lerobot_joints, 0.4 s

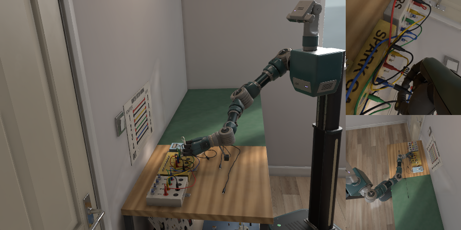R joints 59 1 -82 49 -20 -65 22, 759 -18 103, 54 -78 -32, 83 56 3, 0, tips 19 35 107, 19 55 108, 7 45 63, -10 43 56, -22 42 51. Torso joints 796. Base. Camera 1259 1410 851, -29 -89 -34, -94 33 -8
{"j1.pos": 59.3, "j2.pos": 1.0, "j3.pos": -81.5, "j4.pos": 49.5, "j5.pos": -20.2, "j6.pos": -64.9, "j7.pos": 22.1, "grip.pos": 0, "thumb_x.pos": 18.9, "thumb_y.pos": 34.8, "thumb_z.pos": 106.7, "index_x.pos": 18.6, "index_y.pos": 55.4, "index_z.pos": 108.0, "middle_x.pos": 6.6, "middle_y.pos": 45.0, "middle_z.pos": 63.3, "ring_x.pos": -10.3, "ring_y.pos": 42.6, "ring_z.pos": 56.4, "little_x.pos": -21.9, "little_y.pos": 41.8, "little_z.pos": 51.1, "t1.pos": 795.8, "forward.pos": 0.0, "left.pos": 0.0, "turn_left.pos": 0.0}

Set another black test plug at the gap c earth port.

{"j1.pos": 59.6, "j2.pos": 0.2, "j3.pos": -81.7, "j4.pos": 47.5, "j5.pos": -19.8, "j6.pos": -64.2, "j7.pos": 20.9, "grip.pos": 0, "thumb_x.pos": 19.2, "thumb_y.pos": 38.3, "thumb_z.pos": 105.3, "index_x.pos": 19.2, "index_y.pos": 52.1, "index_z.pos": 106.1, "middle_x.pos": 6.6, "middle_y.pos": 44.3, "middle_z.pos": 64.5, "ring_x.pos": -10.3, "ring_y.pos": 42.6, "ring_z.pos": 56.9, "little_x.pos": -21.1, "little_y.pos": 41.0, "little_z.pos": 52.9, "t1.pos": 795.8, "forward.pos": 0.0, "left.pos": -0.1, "turn_left.pos": 0.0}
